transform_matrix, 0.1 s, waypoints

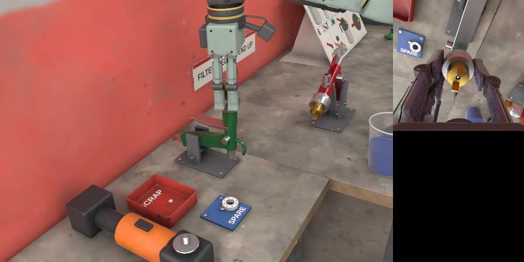R 781 122 176, 0 0 -100, 59 -81 0, 40. Camera 263 567 498, 71 -49 -50, -61 -79 -8
matrix: 0.805 0.593 -0.003 0.781 0.593 -0.805 -0.001 0.122 -0.003 -0.001 -1.000 0.176; gripper: 0.040

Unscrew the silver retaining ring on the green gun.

matrix: 0.804 0.595 -0.003 0.782 0.595 -0.804 -0.001 0.122 -0.003 -0.001 -1.000 0.176; gripper: 0.034
